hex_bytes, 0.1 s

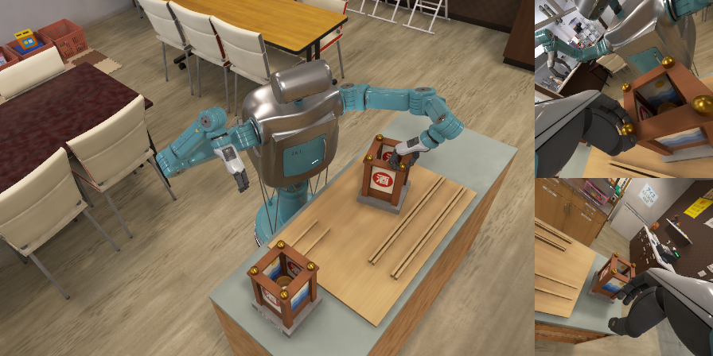R -181 946 882, 1 100 0, 42 0 -91, 35, tips 15 22 124, 24 72 125, 7 71 125. L 378 1047 1005, -1 100 0, 99 1 -12, 18, tips 16 -30 124, 24 -64 125, 6 -62 125. Base. Camera 2101, -7 73 68, 100 10 0

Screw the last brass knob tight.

800800800800800800A378008008008008008008008008008077FD8007F38015F6CA48008008008017F17FF8097F3800800800800
